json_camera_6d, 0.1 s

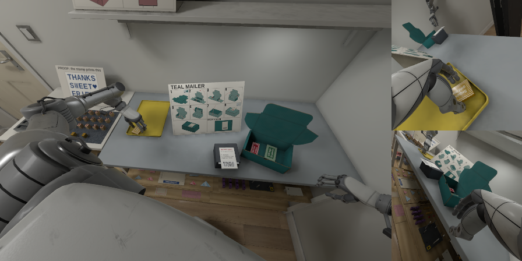R 547 250 606, -14 40 90, -48 -83 29, 28, tips 15 28 134, 26 72 135, 7 72 135, -11 43 71. L -362 -15 890, 2 63 78, -93 -27 24, 60, tips 12 -13 134, 26 -89 135, 7 -89 136, -11 -43 71. Base. Head 28 52. Camera 717, 0 -62 -79
{"right": {"position": [0.547, 0.250, 0.606], "rotation": [-0.865, 0.395, -0.311, -0.482, -0.826, 0.292], "gripper": 0.028, "thumb": [0.015, 0.028, 0.134], "index": [0.026, 0.072, 0.135], "middle": [0.007, 0.072, 0.135], "ring": [-0.011, 0.043, 0.071]}, "left": {"position": [-0.362, -0.015, 0.890], "rotation": [-0.365, 0.731, -0.576, -0.931, -0.272, 0.245], "gripper": 0.060, "thumb": [0.012, -0.013, 0.134], "index": [0.026, -0.089, 0.135], "middle": [0.007, -0.089, 0.136], "ring": [-0.011, -0.043, 0.071]}, "base": [0.000, 0.000, 0.000], "head": [0.493, 0.903]}

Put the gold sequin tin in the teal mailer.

{"right": {"position": [0.547, 0.250, 0.606], "rotation": [-0.864, 0.396, -0.312, -0.484, -0.825, 0.291], "gripper": 0.028, "thumb": [0.015, 0.028, 0.134], "index": [0.026, 0.072, 0.135], "middle": [0.007, 0.072, 0.135], "ring": [-0.011, 0.044, 0.071]}, "left": {"position": [-0.362, -0.010, 0.896], "rotation": [-0.366, 0.731, -0.576, -0.930, -0.273, 0.245], "gripper": 0.060, "thumb": [0.012, -0.012, 0.134], "index": [0.026, -0.088, 0.135], "middle": [0.007, -0.089, 0.136], "ring": [-0.011, -0.043, 0.071]}, "base": [0.000, 0.000, 0.000], "head": [0.491, 0.903]}
